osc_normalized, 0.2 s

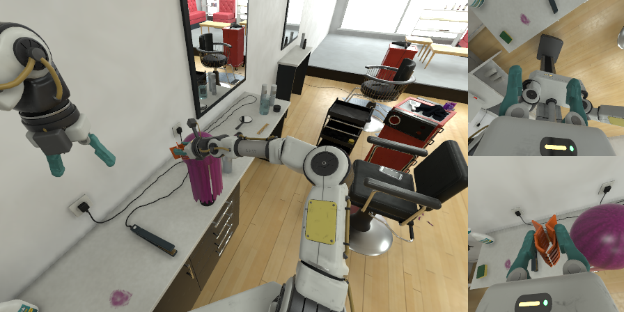R 631 -14 511, 66 62 -43, 69 -72 2, 26. L 370 160 726, 0 0 -100, 0 -100 0, 72. Camera 22 -24 997, 71 -22 -67, -30 -95 0

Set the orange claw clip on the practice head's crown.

[0.222, -0.132, 0.130, 0.023, -0.023, -0.195, 0.43, -0.002, 0.002, 0.000, 0.000, 0.000, 0.000, -1.00]
